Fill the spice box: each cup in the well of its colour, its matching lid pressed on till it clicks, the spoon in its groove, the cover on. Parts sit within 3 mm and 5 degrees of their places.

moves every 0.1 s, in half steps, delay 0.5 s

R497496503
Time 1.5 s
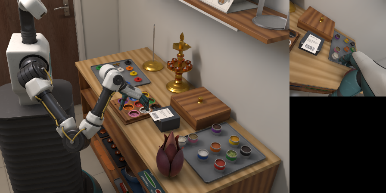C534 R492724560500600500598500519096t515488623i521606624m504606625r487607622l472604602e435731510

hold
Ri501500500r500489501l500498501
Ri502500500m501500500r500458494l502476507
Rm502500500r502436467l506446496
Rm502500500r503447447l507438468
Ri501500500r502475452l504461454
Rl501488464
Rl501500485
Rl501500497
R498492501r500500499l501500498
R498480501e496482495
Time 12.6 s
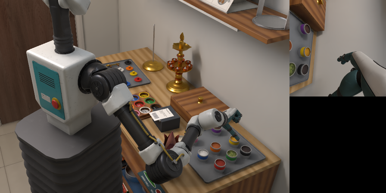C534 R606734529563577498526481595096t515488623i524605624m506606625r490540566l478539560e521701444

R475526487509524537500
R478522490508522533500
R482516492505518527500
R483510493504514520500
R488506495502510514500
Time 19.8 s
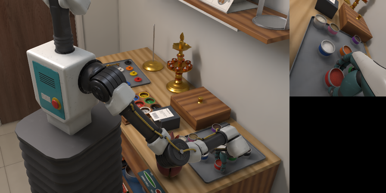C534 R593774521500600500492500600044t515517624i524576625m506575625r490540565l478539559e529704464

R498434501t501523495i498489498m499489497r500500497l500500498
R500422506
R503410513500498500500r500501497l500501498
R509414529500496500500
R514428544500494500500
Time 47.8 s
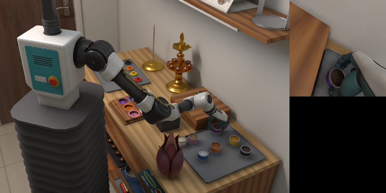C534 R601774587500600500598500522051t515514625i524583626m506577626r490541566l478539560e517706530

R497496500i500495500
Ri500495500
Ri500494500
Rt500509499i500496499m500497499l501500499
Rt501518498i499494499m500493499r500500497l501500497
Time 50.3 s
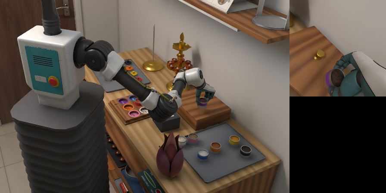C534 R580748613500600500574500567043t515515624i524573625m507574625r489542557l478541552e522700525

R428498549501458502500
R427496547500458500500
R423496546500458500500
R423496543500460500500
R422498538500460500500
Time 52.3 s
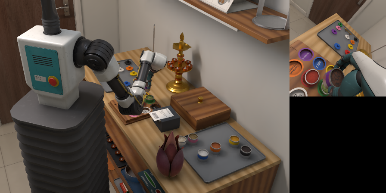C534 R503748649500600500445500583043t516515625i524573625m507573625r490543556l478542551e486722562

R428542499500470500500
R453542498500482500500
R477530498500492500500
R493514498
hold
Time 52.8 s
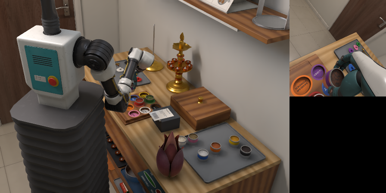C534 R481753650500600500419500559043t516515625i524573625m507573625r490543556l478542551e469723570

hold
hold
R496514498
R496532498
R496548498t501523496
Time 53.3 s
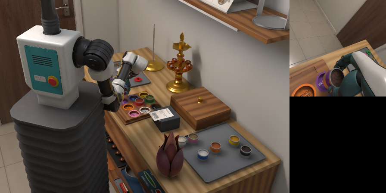C534 R475760650500600500415500552043t516515625i524573625m507573625r490543556l478542551e464723571

R497548500
R496544498
R497532500
R497516500
R499504498
hold
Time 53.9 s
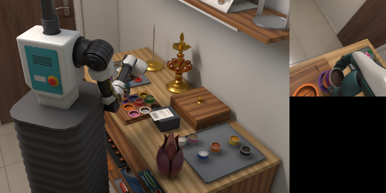C534 R474767650500600500415500552043t516515625i524573625m507573625r490543556l478542551e463724570

hold
R497496500
Rt500512499i499494499m500494499
R497498500t501500500i500499500m500499500
Rt500498500i500502500m500502500
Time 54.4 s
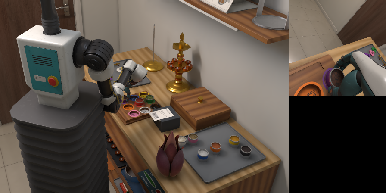C534 R474773650500600500415500552043t516515625i524573625m507573625r490543556l478542551e463724569

Rt500496500i500504500m500504500
R499486498t499491500i500513500m500512500r500499502l500499501
R499466498t499491499m500511500r501497504l501497503
R502442499t499496500r500499505l500499504
R506422498500504500500t500501500i499502500r500499503l501499503
R523410490500510500500r500501504l501499506
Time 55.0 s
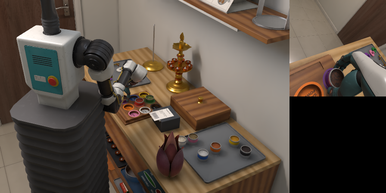C534 R474773650500600500415500552047t516513625i524574626m507575625r490543556l478542551e463724569

R547408481500520500500t500502500r500500504
R572424470500530500500
R588448464500538500500r500500502
R595474460500540500500
R597488459500542500500r500499501
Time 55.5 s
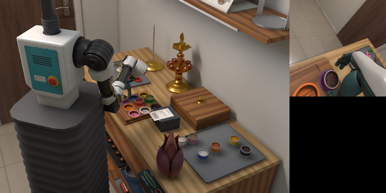C534 R475761650500600500415500553065t515506625i524586626m507586625r490541560l478540555e465724569

R597496459500542500500r500499501
R595498460500542500500
R596498462500542500500
R596498462500542500500r500500501
R598496460500542500500
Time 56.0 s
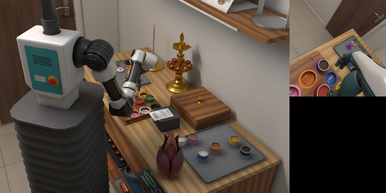C534 R495748642500600500434500575063t515508625i523586626m507586625r490541565l479539559e485724556

R598498460500542500500
R596498462500540500500
R596498462499542498500
R596496462500542497500
R597498459500542497500
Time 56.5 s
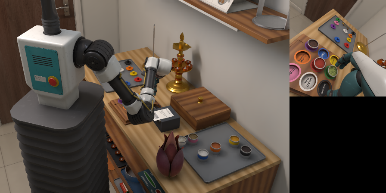C534 R520748633500600500465500594063t515508625i523586626m507586625r490540566l479539559e506715536

R597498459502540499500
R598498460500542500500
R598496463500542500500
R598496463499542498500
R596496462499542498500
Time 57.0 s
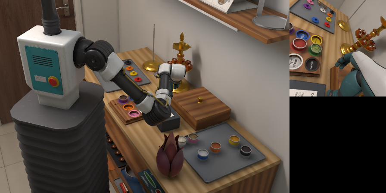C534 R545748623500600500500500600063t515508625i523586626m507586625r490540566l479539559e520701523

R598498460499542498500
R597498459500542500500
R598496460500542497500
R594496461500540497500
R590498464499540498500
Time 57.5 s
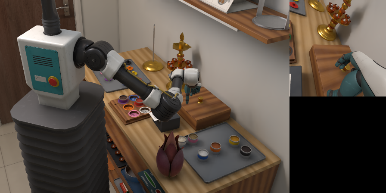C534 R570748614500600500535500594063t515508625i523586626m507586625r490540566l479539559e527691519

R574498470500534500500
R554496480499524498500
R531498487499514498500
hold
R500496497
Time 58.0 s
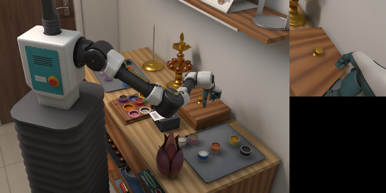C534 R594748604500600500565500576063t515508625i523586626m507586625r490540566l479539559e528691524

hold
hold
hold
B498497499
B493493497
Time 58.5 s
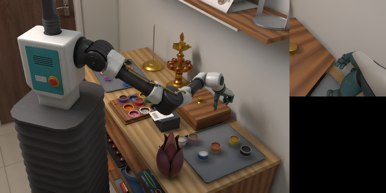C534 R605748600500600500576500565063t515508625i523586626m507586625r490540566l479539559e528692528

B488487495
B483483493
B479478491
B476475490
B474472489
B473471489
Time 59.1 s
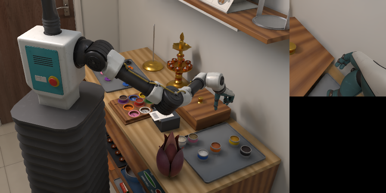C534 R606748598500600499576500564063t515508625i523586626m507586625r490540566l479539559e530692525

B472471489
B473472489
B475474489
B477476490
B480480492
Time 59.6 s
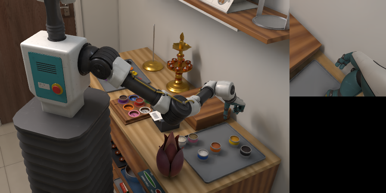C534 R616748576500600500579500562063t515508625i523586626m507586625r490540566l479539559e537692505

B485484494
B490489496
hold
hold
hold
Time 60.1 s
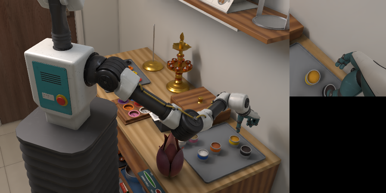C534 R626748551500600500581500559063t515508625i523586626m507586625r490540566l479539559e544692484

hold
hold
hold
hold
hold
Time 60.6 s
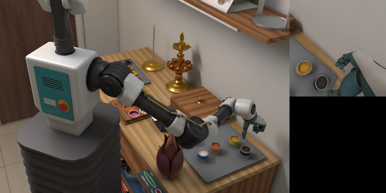C534 R628748545500600500581500558063t515508625i523586626m507586625r490540566l479539559e546692480

hold
R497518500
R500544497
R499572496
R499582498
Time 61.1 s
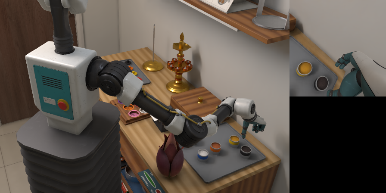C534 R628748545500600500581500558063t515508625i523586626m507586625r490540566l479539559e546692480

R496582498
R497574500
R496558498
R497540500
R496518498
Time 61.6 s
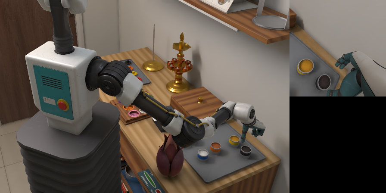C534 R629758544500600500581500558063t515508625i523586626m507586625r490540566l479539559e542698486

R497504500
hold
hold
hold
hold
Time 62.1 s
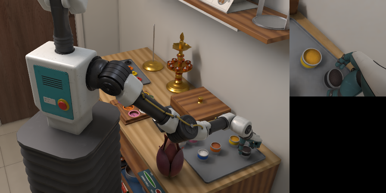C534 R629774544500600500581500558063t515508625i523586626m507586625r490540566l479539559e540702497

hold
R496494498
hold
hold
R496494498
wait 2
Rt500504500i500496500m500495500
